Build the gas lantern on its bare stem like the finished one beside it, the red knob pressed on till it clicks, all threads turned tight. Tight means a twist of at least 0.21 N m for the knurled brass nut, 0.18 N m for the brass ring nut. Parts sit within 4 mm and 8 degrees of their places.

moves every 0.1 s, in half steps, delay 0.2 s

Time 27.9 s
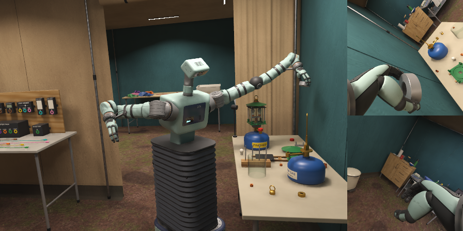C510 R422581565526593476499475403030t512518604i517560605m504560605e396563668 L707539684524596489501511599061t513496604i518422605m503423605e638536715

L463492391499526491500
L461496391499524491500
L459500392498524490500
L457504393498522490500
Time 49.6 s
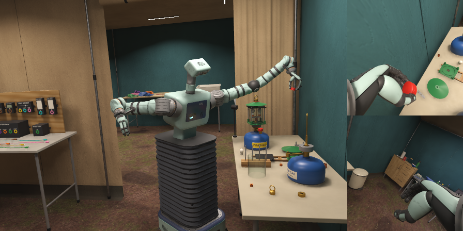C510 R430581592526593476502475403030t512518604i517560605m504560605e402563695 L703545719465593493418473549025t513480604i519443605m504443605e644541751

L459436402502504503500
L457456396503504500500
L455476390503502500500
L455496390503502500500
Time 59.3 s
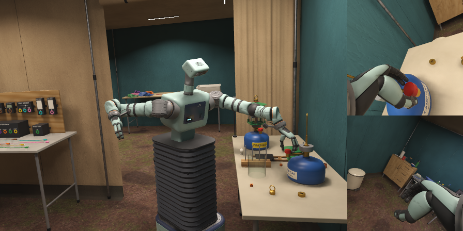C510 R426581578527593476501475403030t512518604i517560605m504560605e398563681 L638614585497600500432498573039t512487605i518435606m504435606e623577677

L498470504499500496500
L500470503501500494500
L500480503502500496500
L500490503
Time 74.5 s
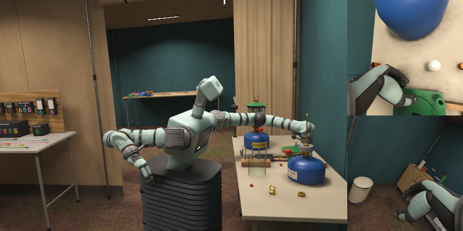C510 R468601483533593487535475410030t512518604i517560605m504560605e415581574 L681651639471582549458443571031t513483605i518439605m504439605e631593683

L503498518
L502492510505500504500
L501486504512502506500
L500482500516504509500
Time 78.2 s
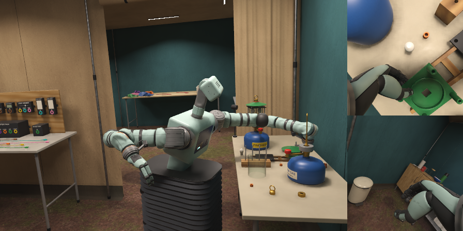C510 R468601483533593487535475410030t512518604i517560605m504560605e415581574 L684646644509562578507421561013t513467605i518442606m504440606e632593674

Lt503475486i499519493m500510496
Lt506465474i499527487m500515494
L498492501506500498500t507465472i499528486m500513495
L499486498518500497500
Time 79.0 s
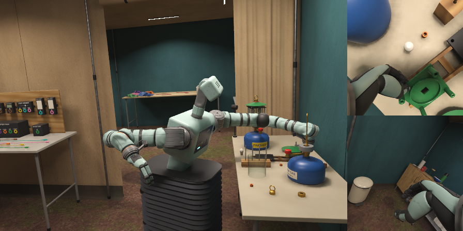C510 R468601483533594487535475410030t512518604i517560605m504560605e415581574 L684644644510549587506413549000t513458601i518448604m503447603e633592667

L497468500516500499500
L499456496
L499450491502510499500
L496450488500526500500
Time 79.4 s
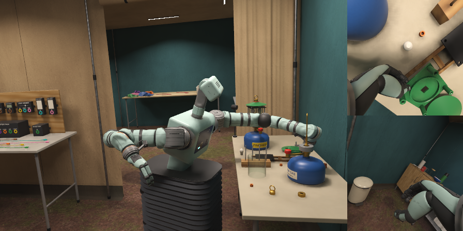C510 R468601483533593487535475410030t512518604i517560605m504560605e415581574 L684637644511536593504407535000t514458601i518448604m504447604e633589662

L496450483500540500500
L496450481500548500500
L496452481501552502500
L498454480503552500500
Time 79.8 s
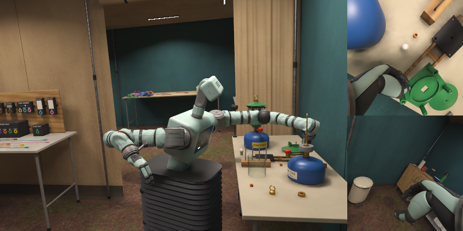C510 R468601483533593487535475410030t512518604i517560605m504560605e415581574 L684627640532536588512407534000t514458601i518448604m504447604e633584668

L497454478503552500500
L497454478503552500500
L500456478502552499500
L500458478503552500500
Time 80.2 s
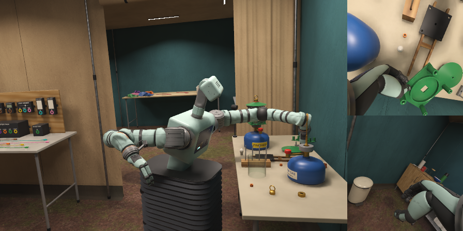C510 R468601483533593487535475410030t512518604i517560605m504560605e415581574 L685617634564535568525406525000t514458601i518448604m504448604e633581674

L501458477503552500500
L501456477502552499500
L498456477504552499500t505468475i498527485
L498454477504554499500
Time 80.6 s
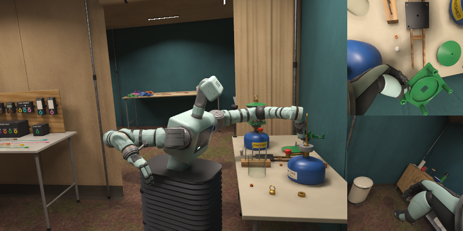C510 R468601483533593487535475410030t512518604i517560605m504560605e415581574 L686608628586535537533406512000t514458601i518448604m504448604e632581679

L498454477503554498500
L497454478503552498500
L494452477505552497500
L491450477504552495500
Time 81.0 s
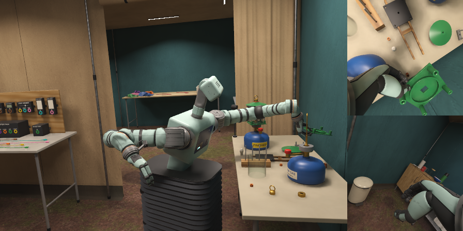C510 R468601483533593487535475410030t512518604i517560605m504560605e415581574 L686599621594534501534406496000t514458601i518448604m504447604e631581683

L487448478503552493500
L485446479504554492500
L482444478504554492500
L478442476504552492500
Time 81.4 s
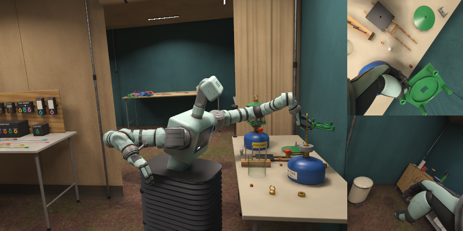C510 R468601483533593487535475410030t512518604i517560605m504560605e415581574 L684588614588531465526405481000t514458601i518448604m504447604e630580686

L472438478503552491500
L467436477501552487500
L458432478500552486500
L451426478499550484500
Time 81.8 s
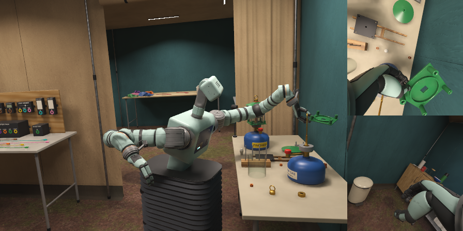C510 R468601483533593487535475410030t512518604i517560605m504560605e415581574 L679575608569527433509405471000t514458601i518448604m504448604e630578687

L444418478495548482500
L439410479493544480500
L442404490491538480500
L449400504489530481500
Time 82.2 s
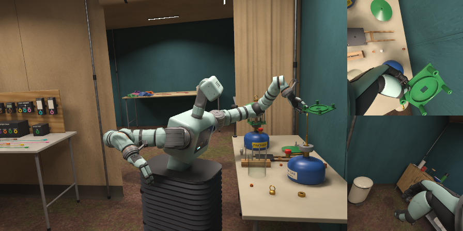C510 R468601483533593487535475410030t512518604i517560605m504560605e415581574 L667558602542519411486405473000t514458601i518448604m504448604e630574685

L464408518490522482500
L479424529490514485500
L489446530492506491500t506469476m500511495
L496464522494504495500
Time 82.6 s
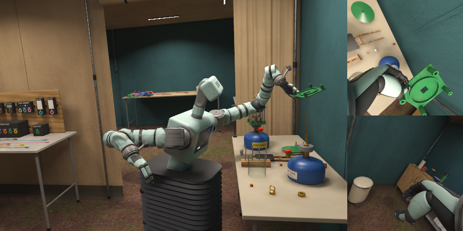C510 R468601483533593487535475410030t512518604i517560605m504560605e415581574 L656538603525508403469406484000t514458601i518448604m504447604e629569686

L496480512
hold
hold
L500496503
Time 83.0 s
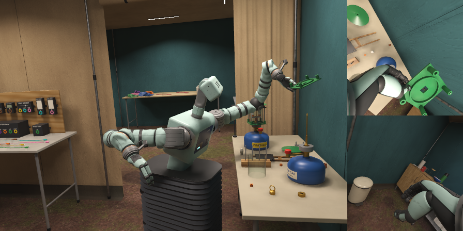C510 R468601483533593487535475410030t512518604i517560605m504560605e415581574 L656532607522504403465407488000t514458601i518449604m504448603e628567687

hold
hold
B496499500
B484495499
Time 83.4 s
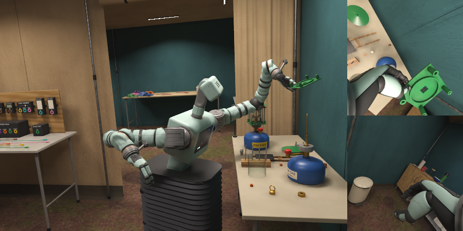C510 R468601483533593487535475410030t512518604i517560605m504560605e415581574 L656532607522504403465407488000t514458601i518449604m504448603e628567687

B470490499
B463487499
B466489498
L498498497 B478493499
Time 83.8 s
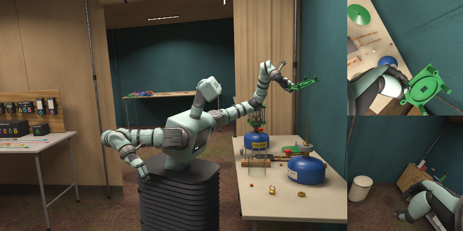C510 R460600485533594487535475410030t512518604i517560605m504560605e403582577 L648532609522504403466407488000t514458601i518449604m504448603e616567690

hold
hold
hold
hold
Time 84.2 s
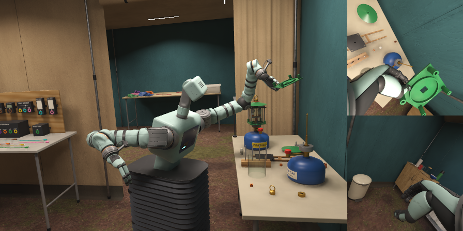C510 R449601487533593487534475410030t512518604i517560605m504560605e397581578 L637531610522504403465407488000t514458601i518449604m504448603e611568690

Lt505469477i498528484
hold
hold
hold
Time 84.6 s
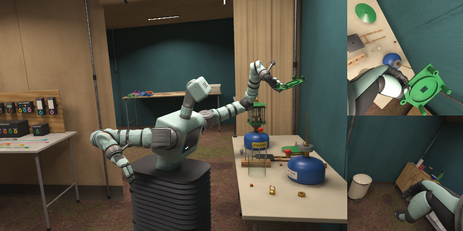C510 R450601487533593487534475410030t512518604i517560605m504560605e397581578 L638531610522504403465407488000t514458602i518449604m504448603e611567690

hold
hold
R497502502 L497500502
R498514501e508512497 L502518499500500500500e506518498
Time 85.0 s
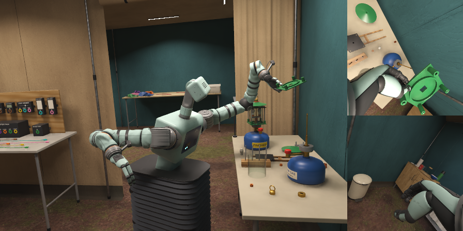C510 R451601486533594487535475410030t512518604i517560605m504560605e397581578 L639532610522504403465407488000t514459602i518449604m504449603e611567690

R502532499501500502500e517524500 L505538497501500502500e510536498
R505544497e524534503 L508552497e515550497
R503550498e525540507 L506554498t505467475m500509496e516554499
R498546501500500500500e523542508 L498544501e514550500
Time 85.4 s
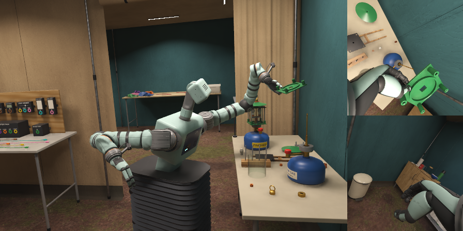C510 R451607486532594487535476409030t512518604i517560605m504560605e400586578 L640539609522505403466407487000t514459602i518449604m504449603e613575690

R493538505e522542507 L491532504e515542497
R493532505e523540506 L492526506e514540495
R495530503e525542504 L493524505e513538491
R497520502499500498500e525540504 L492514506499500498500e514532485
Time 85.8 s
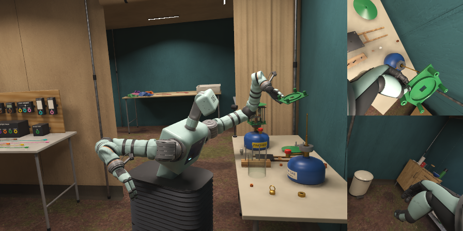C510 R451617486532594488535476409030t512518604i517560605m504560605e406596581 L640550609522505403466407487000t514459602i518449604m504449603e616585690

R495504503e515520504 L489496505
R494496502499500498500e503504500 L489488505
Re496496498
R497500502 L497498502
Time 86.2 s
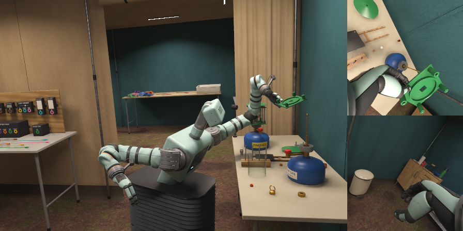C510 R451621486532594487535475409030t512518604i517560605m504560605e409602582 L639552609522505403466407488000t514459602i518449604m504449603e618588689

hold
L505502497
L516508491499500498500
L530516484
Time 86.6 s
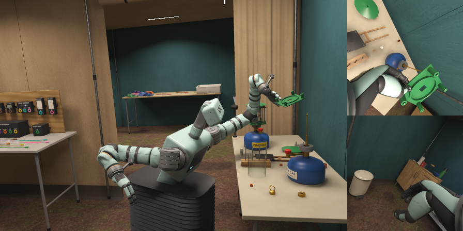C510 R450621486533594487535475410030t512518604i517560605m504560605e409601582 L638552610522505403465407488000t514459602i518449604m504449603e618588689

L549526473497500500500
L561536462
L555542467
L540542480
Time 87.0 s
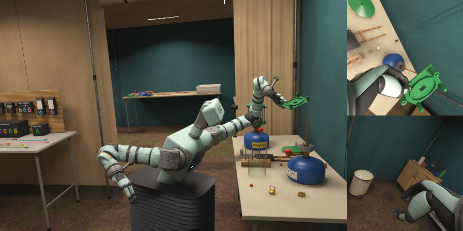C510 R450621487533594487534475410030t512518604i517560605m504560605e409601582 L647557605522504402465407489000t514459602i518449604m504449603e621594683

L520532493
L504520499
L498510501
hold
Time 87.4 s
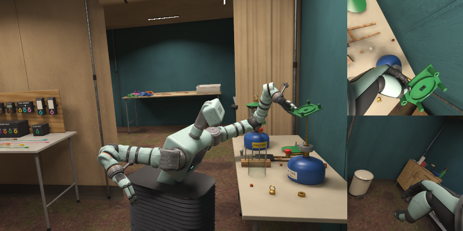C510 R450621486533594487535475410030t512518604i517560605m504560605e409601582 L655565601522503402465407489000t514459602i518449604m504449603e623600682

L500498500
hold
hold
hold
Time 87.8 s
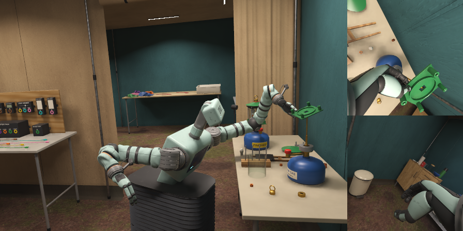C510 R450621486533594487535475410030t512518604i517560605m504560605e409601582 L655567601522503403465407489000t514459602i518449604m504449603e623600682

hold
L497496500497500509500
L499496498494502519500
L499496498493502522500
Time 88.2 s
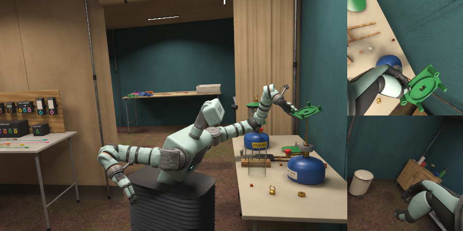C510 R450621486533594487535475410030t512518604i517560605m504560605e409601582 L655566600522503403468406490000t514459602i518449604m504449603e623600682

L500494500493502525500
R498498501 L499494498493502525500
L499494498493502522500m499508497
L500494497493500522500
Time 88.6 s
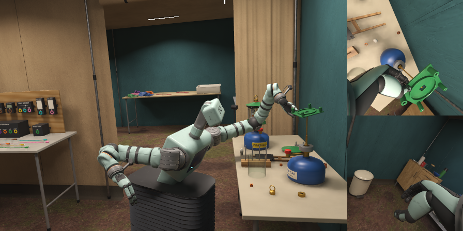C510 R450621486533594487535475410030t512518604i517560605m504560605e409601582 L655566600520502402486401495000t514459602i518449604m504449603e623599681

L500498497493500522500
L500508500
L498522501498500504500
L497538502
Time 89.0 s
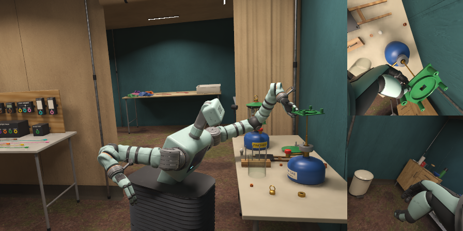C510 R450621486533594487535475410030t512518604i517560605m504560605e409601582 L656567599519501402500400499000t513459602i518449604m503448603e623599680

L497550502
L498560501
L498566501
L498570501
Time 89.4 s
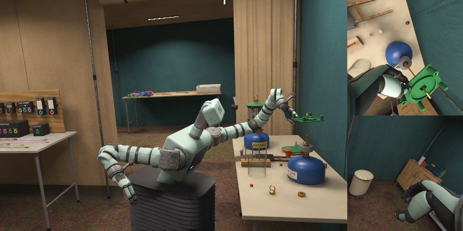C510 R450621486533594487535475410030t512518604i517560605m504560605e409601582 L656578599520501402501400499000t513459602i518449604m503448603e623607685

L498570501
L498570501
L498568501
L498558501
